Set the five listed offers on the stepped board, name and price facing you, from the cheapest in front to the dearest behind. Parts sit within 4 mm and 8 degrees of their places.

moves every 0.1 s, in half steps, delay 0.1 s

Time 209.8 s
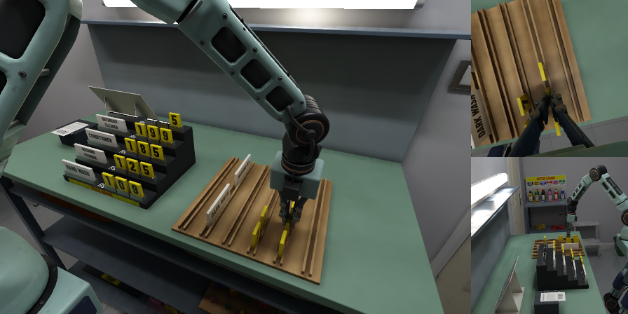C532 R536605350508599515592498461006e462482325

R461430508500512500500
R438428516500524500500
R424434520498534501500
R415440524498536501500
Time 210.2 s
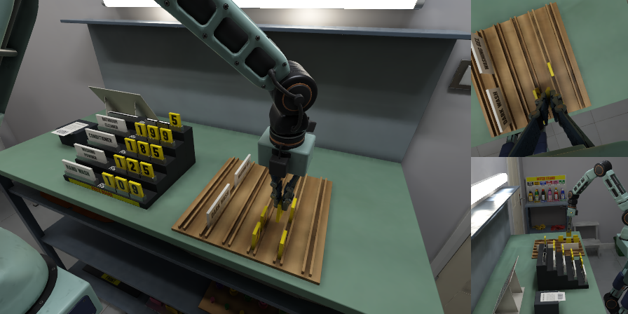C532 R527591352510598515587498451006e449473323

R413444528498538501500
R411446532498538501500
R412450537498536501500
R411456540500538503500
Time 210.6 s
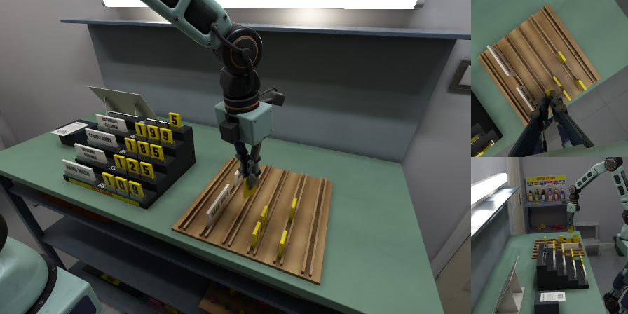C532 R508578358514598511570498429006e430465316

R412458544500538503500
R413460548498538501500
R413462551500538500500
R414466556501538502500
